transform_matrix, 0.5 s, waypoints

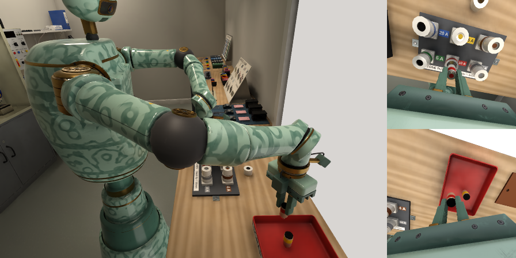R 521 -404 105, 0 0 -100, 27 -96 0, 20. L 379 -76 100, 0 0 -100, -21 -98 0, 19. Base. Camera 234 -763 563, 13 88 -46, 98 -18 -6
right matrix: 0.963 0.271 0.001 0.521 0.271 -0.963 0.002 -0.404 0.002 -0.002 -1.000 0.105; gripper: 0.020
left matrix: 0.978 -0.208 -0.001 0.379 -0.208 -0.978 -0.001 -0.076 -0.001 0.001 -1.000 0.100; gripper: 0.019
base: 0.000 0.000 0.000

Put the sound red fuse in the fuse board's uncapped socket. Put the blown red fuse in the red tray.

right matrix: 0.965 0.262 0.002 0.521 0.262 -0.965 0.003 -0.404 0.003 -0.003 -1.000 0.053; gripper: 0.000
left matrix: 0.978 -0.209 -0.001 0.380 -0.209 -0.978 -0.002 -0.077 -0.001 0.002 -1.000 0.067; gripper: 0.000
